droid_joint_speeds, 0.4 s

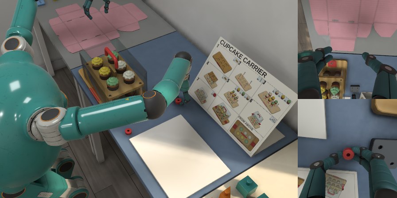R joints 120 56 -92 71 105 -81 -59, 625 -194 29, 0 1 -100, -15 99 1, 20, tips 0 -18 145, 12 18 146, -12 19 146. L joints 130 89 -84 83 -73 104 24, 525 399 201, 0 0 -100, 100 0 0, 74, tips 0 46 145, 12 -45 146, -12 -45 146. Torso joints 379. Base. Camera 27 -941 1044, 35 59 -73, 86 -52 -1

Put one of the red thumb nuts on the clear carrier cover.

[0.32, -0.07, 0.07, 0.12, 0.16, -0.26, 0.72, 0.96, 0.000, 0.000, 0.000, 0.000, 0.000, 0.000, 0.000, 0.000, 0.000, -0.01, 0.00, 0.00, 0.00, 0.00, -0.01, 0.00, 0.41, 0.000, 0.000, 0.000, 0.000, 0.000, 0.000, 0.000, 0.000, 0.000, 0.002, 0.000, 0.000, 0.000]
